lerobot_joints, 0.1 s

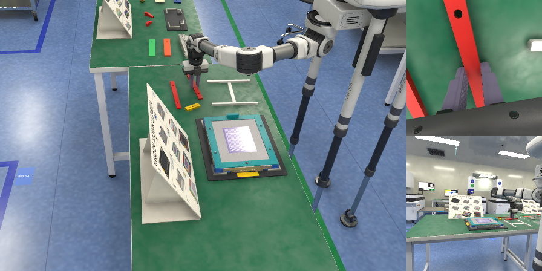R joints -23 94 104 102 90 76 11, 690 -226 814, 1 0 -100, -100 -2 -1, 19. Torso joints 630. Base. Camera 1148 1335 1905, -24 -72 -65, -96 28 5
{"j1.pos": -22.9, "j2.pos": 93.6, "j3.pos": 103.6, "j4.pos": 101.9, "j5.pos": 89.6, "j6.pos": 76.1, "j7.pos": 10.5, "grip.pos": 17, "t1.pos": 629.9, "forward.pos": 0.0, "left.pos": 0.0, "turn_left.pos": 0.0}

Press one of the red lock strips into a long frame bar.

{"j1.pos": -23.5, "j2.pos": 95.4, "j3.pos": 101.7, "j4.pos": 102.7, "j5.pos": 87.6, "j6.pos": 77.5, "j7.pos": 10.7, "grip.pos": 7, "t1.pos": 630.0, "forward.pos": 0.0, "left.pos": 0.0, "turn_left.pos": 0.0}
